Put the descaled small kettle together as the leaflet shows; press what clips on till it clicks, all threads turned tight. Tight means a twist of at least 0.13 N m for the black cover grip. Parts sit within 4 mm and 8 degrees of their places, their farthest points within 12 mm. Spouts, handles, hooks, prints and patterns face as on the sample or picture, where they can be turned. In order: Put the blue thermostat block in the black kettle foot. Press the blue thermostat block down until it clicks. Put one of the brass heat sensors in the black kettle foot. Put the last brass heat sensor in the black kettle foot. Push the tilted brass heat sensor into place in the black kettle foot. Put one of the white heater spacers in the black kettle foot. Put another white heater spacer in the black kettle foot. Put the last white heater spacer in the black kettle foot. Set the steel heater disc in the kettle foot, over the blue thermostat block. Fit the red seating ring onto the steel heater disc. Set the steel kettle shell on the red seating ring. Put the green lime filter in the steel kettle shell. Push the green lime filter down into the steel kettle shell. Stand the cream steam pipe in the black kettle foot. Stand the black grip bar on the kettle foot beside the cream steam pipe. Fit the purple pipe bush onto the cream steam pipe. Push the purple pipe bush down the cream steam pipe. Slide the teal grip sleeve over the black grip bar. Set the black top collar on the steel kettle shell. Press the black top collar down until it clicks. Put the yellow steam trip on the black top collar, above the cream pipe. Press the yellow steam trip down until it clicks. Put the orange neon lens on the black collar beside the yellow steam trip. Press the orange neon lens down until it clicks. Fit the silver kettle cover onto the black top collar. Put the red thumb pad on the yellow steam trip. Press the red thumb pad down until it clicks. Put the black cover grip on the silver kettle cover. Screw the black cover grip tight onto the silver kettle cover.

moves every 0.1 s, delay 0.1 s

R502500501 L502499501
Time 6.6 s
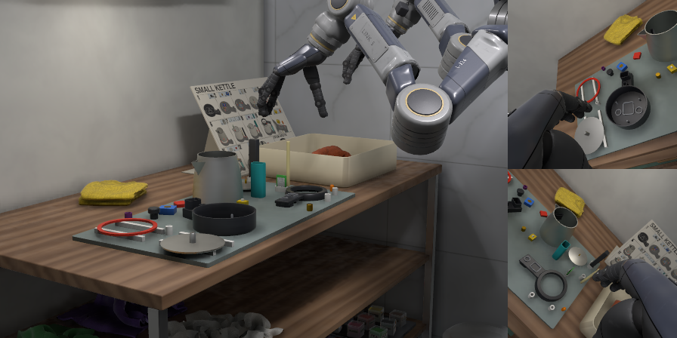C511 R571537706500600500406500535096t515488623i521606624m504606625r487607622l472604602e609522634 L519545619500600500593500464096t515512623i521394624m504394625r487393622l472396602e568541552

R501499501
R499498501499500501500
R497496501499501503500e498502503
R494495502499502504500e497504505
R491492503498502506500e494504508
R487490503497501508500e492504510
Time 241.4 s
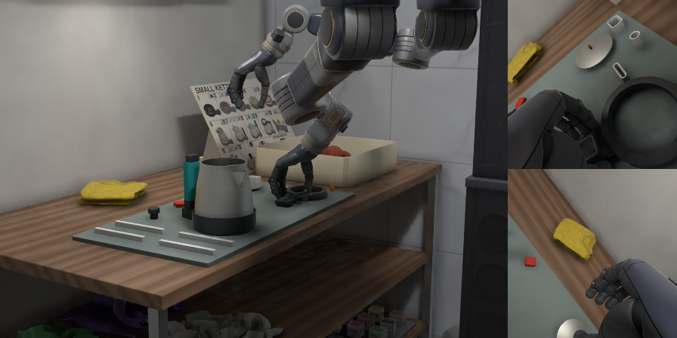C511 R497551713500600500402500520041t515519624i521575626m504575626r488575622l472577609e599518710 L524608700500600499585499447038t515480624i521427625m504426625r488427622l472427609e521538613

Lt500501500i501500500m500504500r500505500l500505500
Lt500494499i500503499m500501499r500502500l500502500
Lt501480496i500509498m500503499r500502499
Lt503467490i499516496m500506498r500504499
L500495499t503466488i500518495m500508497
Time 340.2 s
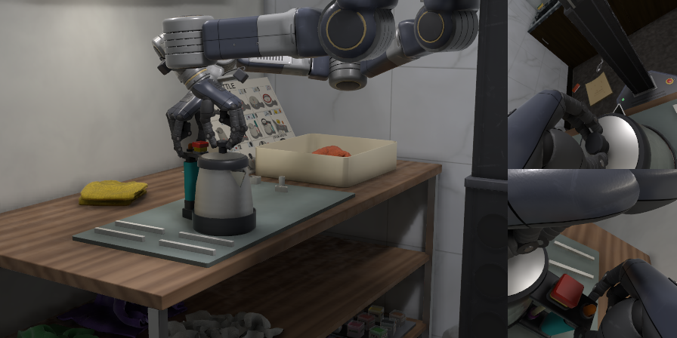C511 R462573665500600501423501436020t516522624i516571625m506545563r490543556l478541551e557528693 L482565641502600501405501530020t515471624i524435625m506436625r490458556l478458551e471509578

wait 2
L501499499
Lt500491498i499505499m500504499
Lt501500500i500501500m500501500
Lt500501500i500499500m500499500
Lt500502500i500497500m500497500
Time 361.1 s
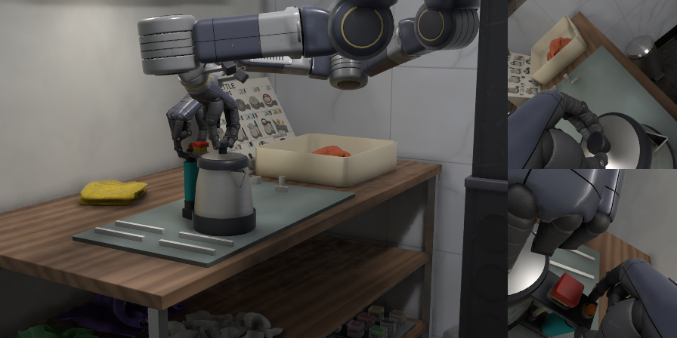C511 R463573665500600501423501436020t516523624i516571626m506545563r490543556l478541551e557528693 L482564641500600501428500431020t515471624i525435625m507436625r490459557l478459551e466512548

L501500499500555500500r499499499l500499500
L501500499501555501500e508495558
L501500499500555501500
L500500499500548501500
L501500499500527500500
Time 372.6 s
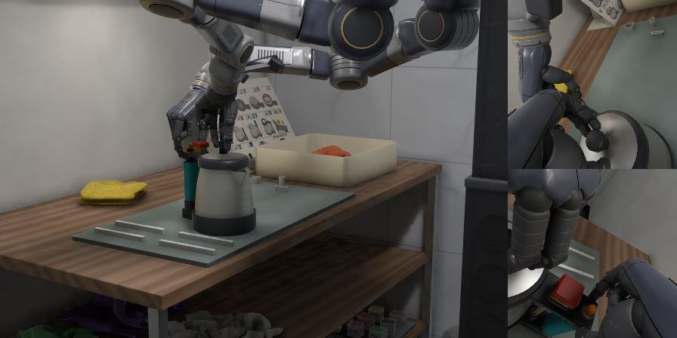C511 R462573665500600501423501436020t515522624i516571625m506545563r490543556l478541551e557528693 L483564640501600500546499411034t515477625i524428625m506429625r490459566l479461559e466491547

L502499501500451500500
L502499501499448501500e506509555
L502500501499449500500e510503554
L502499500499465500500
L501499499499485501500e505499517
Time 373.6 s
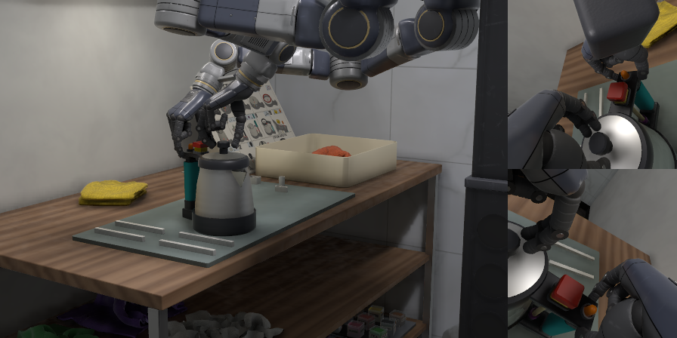C511 R462573665500600501423501436020t515522624i516570625m506545563r490543556l478541551e557528693 L482564640500600500599500487030t516475625i524430625m506431625r490459566l479461559e470494573

L502499501t499494500i500504500m500505500
L502499500500502500500t500500499i500504500m500505500
L501500500500519500500t501497499i500501500m500501500e495494482
L501500499500540499500t501489497i499503499m500504498r500500499l500499499
L501500497501552500500t501481495i499506498m500507497r500500497l500500497e490494445
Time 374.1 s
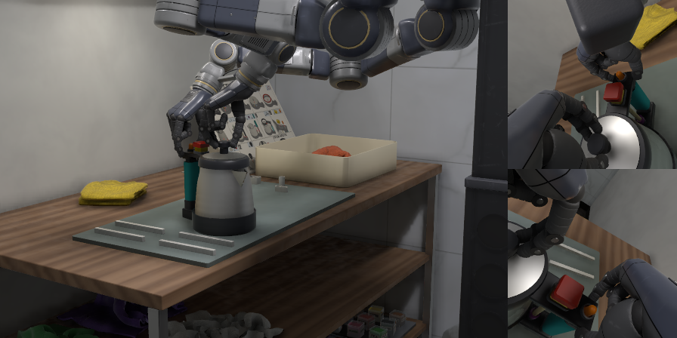C511 R463573665500600500423501436020t515522624i516570625m506545563r490543556l478541551e557528693 L483564641500600499594499467023t515472624i524433625m506435626r490459566l479461559e468492565

L501500498501554500500t500479493i499509497m500509496l501500497
L501500499501548500500t499481494i499510497r500500497l501499497e499493457
L502499500501541500500t496482494i499512497r500500497e503487472
L503499501501536500500t495483494m500504498l500500498
R502500501 L502500501500487500500i499514496r500500497l500500498e498508508
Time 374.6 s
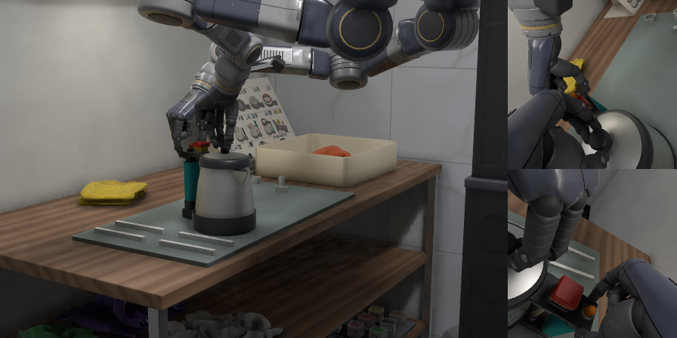C511 R463573664500600501423501436021t515521624i516569625m506545563r490543556l478541551e557528693 L482565640499600499535500406016t516467623i524431625m506441623r490459561l479460555e467487544

Li499516496m500501500l500500498
Lt504487496r500499497l500499498
hold
Lt508486496i497515496m500502500r500499498l500499498
L503500500500506500500t509483495i497516495m500504499r500499498
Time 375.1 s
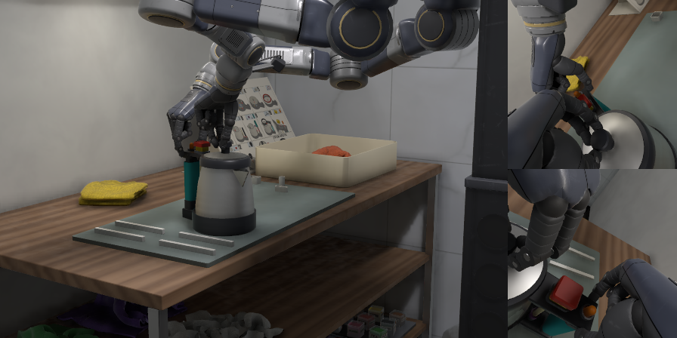C511 R463573665500600500423500436021t515521624i516570625m506545563r490543556l478541551e557528693 L482565640500600499551500414012t510464622i525433625m506442623r490459558l478459552e466490548

L503500500499520500500t509482494i497517495l500499499
Rt503522495i502482496 L503500500499524499500t509481493i497519494m500504499r500499499e501496488
L503500500500514499500m500502499
hold
L505500500500501500500t504482493i497519494m500503498
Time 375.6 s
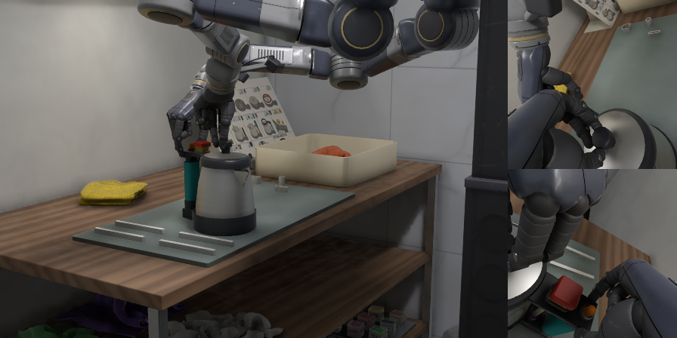C511 R463573665500600501423501436021t516521624i516570625m506545563r490543556l478541551e557528693 L481565640499600499528499404011t515465623i525432626m506446622r490458556l478458551e467489543

hold
hold
Li498517495m500501500
L505501500500502499500e500499502
L505501500499513499500t504484494i498516495m500499500e501494500
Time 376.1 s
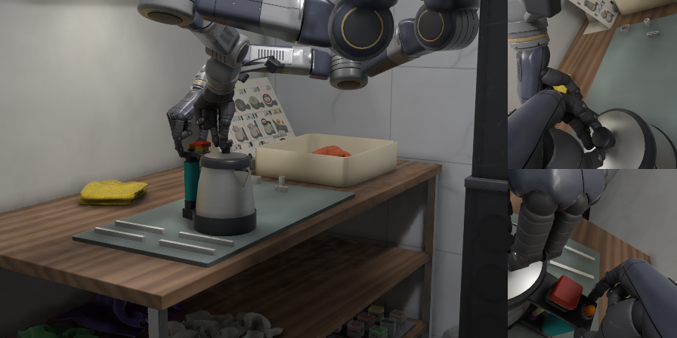C511 R463573665500600500423501436021t516521625i516570625m506545563r490543556l478541551e557528693 L481565640499600500526500404010t515464623i524431626m506448621r490458556l478458551e467488543

L504501500499523500500e500501496
L504501501500528500500t503485495e498514495
L505501500500530499500t501487496i498519495m500500501e496525494
L506501499499532499500i499517496m500500501e496532499
L507502498499532499500t502491497e496536504
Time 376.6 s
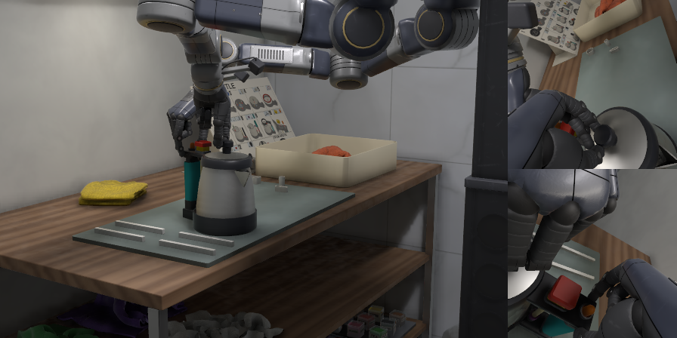C511 R463572664500600500423500436021t516521625i517570625m506545563r490543556l478541551e557528693 L480565641498600501478500402005t515460622i523433626m506447622r490458556l478458551e466495540

Re498500498 L508502497499528498500t503494498i499514496e497531507
L509502496499523499500e498520510
L509502495498520499500t502490496i500511497
R502499499500500500500 L501500499500496500500
Lt502491496
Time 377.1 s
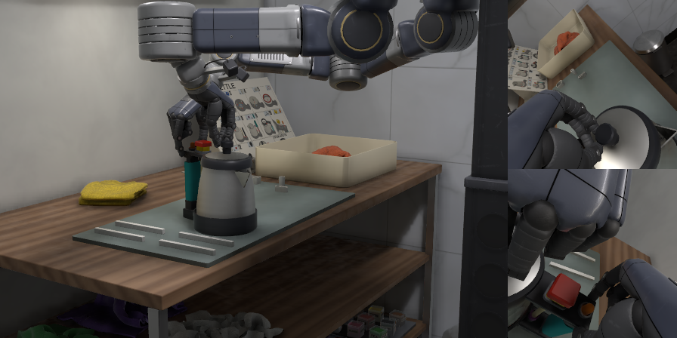C511 R463572664500600500423500436020t518522625i517570626m506545563r490543556l478541551e557529693 L480565642498600502452501412000t515455621i522437625m506446622r490458556l478458551e465504542

R501500499t500521494i501480494 L503499496t502491497i500510497m500503499
hold
Li499510497
Lt502492497m499504499
L504500498499504499500t502490496i499511497m499505498e499500504
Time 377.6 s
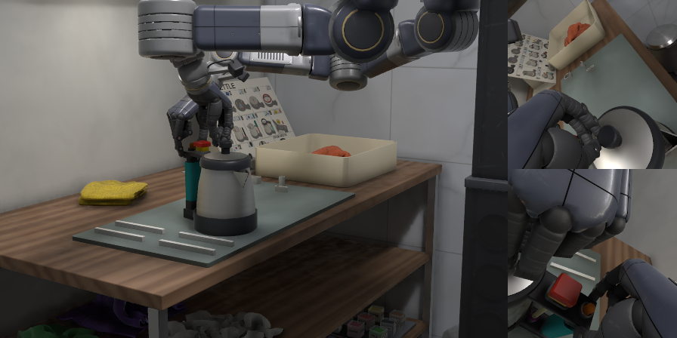C511 R463572664501600500424500436020t517523624i516571626m506545563r490543556l478541551e557529693 L479564642498600503456502410000t515453621i523440625m506446623r490458556l478458551e465503541

L504500497498516500500t502489495m499506498
L504500497498525500500t503488494i499511496m500507497
Rt499520495 L505500498499519500500t502489495
hold
hold
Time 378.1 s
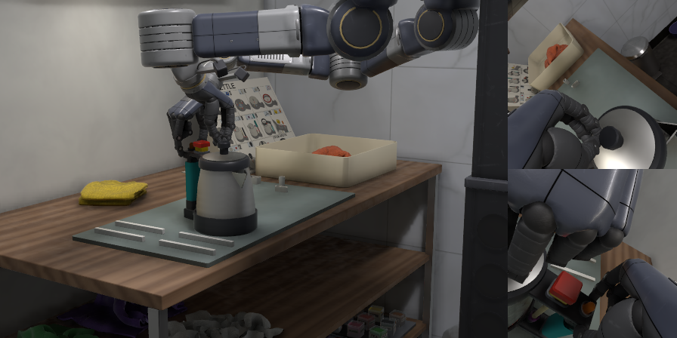C511 R463572664501600500424500436020t518523624i515571626m506545563r490543556l478541551e557528693 L479564643497600504434501425000t516450620i523442624m506447623r490458556l478458551e465507546

L504500495498501499500
Lt501491496i498509497
Rt498519496 L504501497498504499500t501492496
L504501497498522500500t501493497m500505498e500503522
L504501497498541501500e502506538
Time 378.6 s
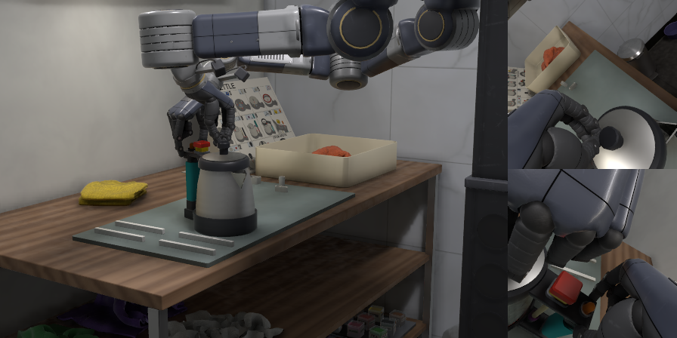C511 R463572663501600500424501436020t518523624i515571626m506545563r490543556l478541551e557528693 L479564642497600503425500434000t516450620i522442625m506447623r490458556l478458551e465508550

L504502498498550502500e505505549
Rt496519495 L504502498497552502500e509500555
L503501496497553502500e513497555
L502501495497549502500r499499500e515494552
L501501495497531501500
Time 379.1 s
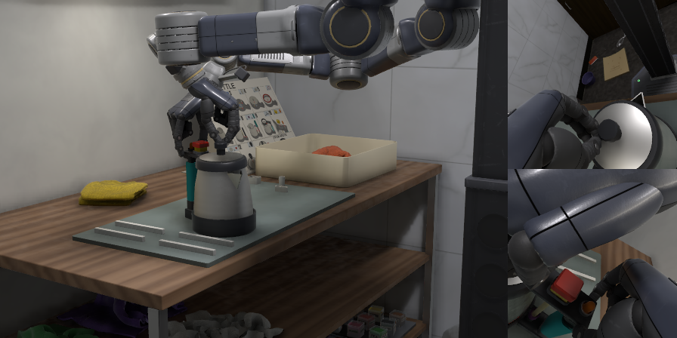C511 R463572664501600500423500436019t519524624i515572626m506545563r490543556l478541551e557528693 L480565643497600505402496521000t516451620i522444624m506448623r490457556l478458551e470507576

Rt494518495i503478494 Li500507498
Lt499510504i502497501m500497502r500501502l501501502
R500499498500500500500 L500500498500500500500t499506504i501501501m500501502r501503510l501503509
Li501502501m500502502
Lt499500501
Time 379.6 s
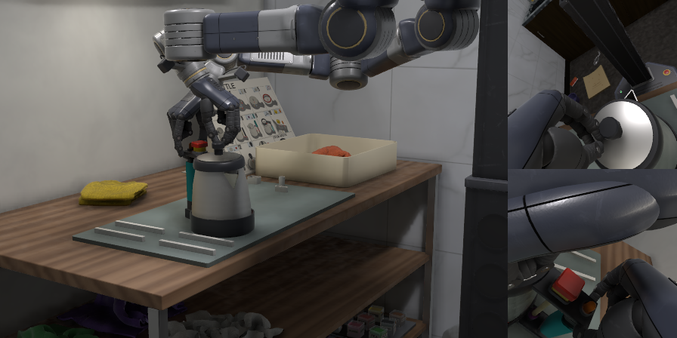C511 R463572663501600500423501436019t518524624i514572626m506545563r490543556l478541551e557528693 L480565643497600505405496530000t516458624i523445625m506448625r490460564l479461558e471507579

R501500500 Li500505500m500502500
Lt500494498i499503499m500504498l500499500
Rt493518495i504477493 Lt501486495i498506497m499507496r500500497l500500498
Lt500490496i499504498m499505497l501500497
Lt500496499i500501500m500503499r500500497l501500497
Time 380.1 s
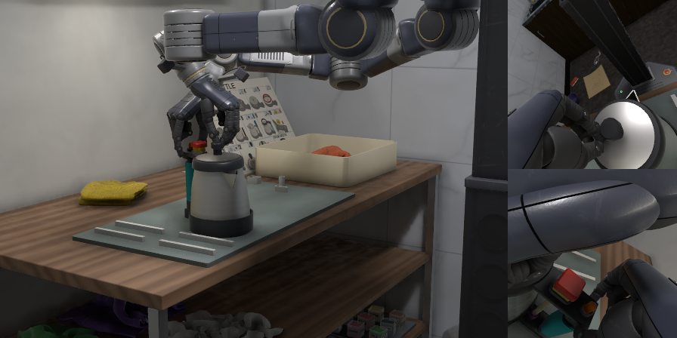C511 R463572663501600500423501436019t517524624i514572626m506545563r490543556l478541551e557528693 L480565643497600505405496530000t516455624i523447625m506449625r491460564l479461558e471507579

Lt500498499m500502499r500500498
Lt500503500i501497500m500496500r499500500
L501499498t499514501i501488500m500486500r499500502l500500502
L501499499t499522501i502482500m500479501r500499503l500500503
L502499499t500520500i501482500m500483500r500500502l500500502
L502500499i500486500r500500502l500500501
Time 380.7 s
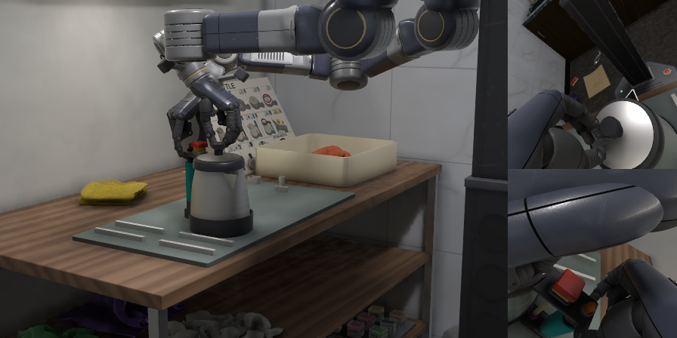C511 R463572663501600500423501436020t516523624i514571625m506545563r490543556l478541551e557528693 L480565644497600505405496530024t515472625i524433625m506432626r490460565l479461559e472507579

L502500500i499492499l500500501
Lt500501500m500499500
L502499499i500501500
Rt494520495 Li500503501
Li500504501
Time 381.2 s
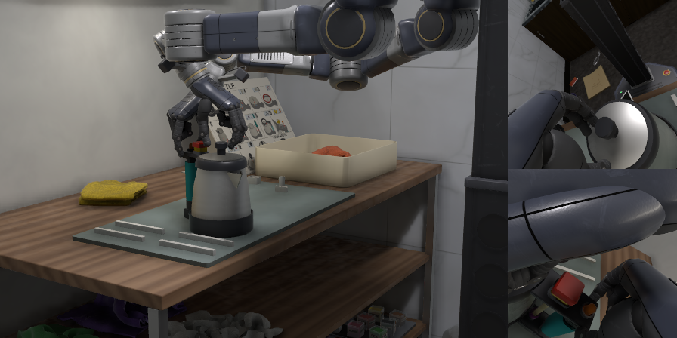C511 R463572663501600500423500436020t515523624i514571625m506545563r490543556l478541551e557529693 L480565644497600504405496530039t515480625i524424625m506427625r490460566l479461560e472507580

hold
hold
Li500502500
Lt500503500i500499500m500496500
R502498500500501500500 L503500498500498500500
R502498500500502500500 L505500496500496500500i500498499
